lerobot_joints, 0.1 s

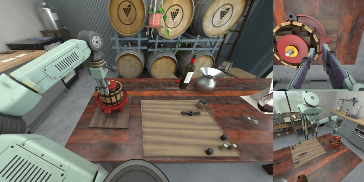R joints -78 110 69 101 66 105 61, 643 176 228, 1 -1 -100, -100 2 -1, 20. Torso joints 614. Base. Head 0 40. Camera 241 0 553, 77 0 -64, 0 -100 0
{"j1.pos": -78.2, "j2.pos": 109.6, "j3.pos": 69.3, "j4.pos": 101.0, "j5.pos": 65.6, "j6.pos": 104.5, "j7.pos": 61.4, "grip.pos": 16, "t1.pos": 614.0, "forward.pos": 0.0, "left.pos": 0.0, "turn_left.pos": 0.0, "pan.pos": 0.0, "tilt.pos": 40.0}

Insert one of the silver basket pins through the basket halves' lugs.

{"j1.pos": -77.4, "j2.pos": 111.9, "j3.pos": 66.9, "j4.pos": 100.9, "j5.pos": 62.6, "j6.pos": 106.1, "j7.pos": 59.0, "grip.pos": 16, "t1.pos": 614.0, "forward.pos": 0.0, "left.pos": 0.0, "turn_left.pos": 0.0, "pan.pos": -0.1, "tilt.pos": 40.0}
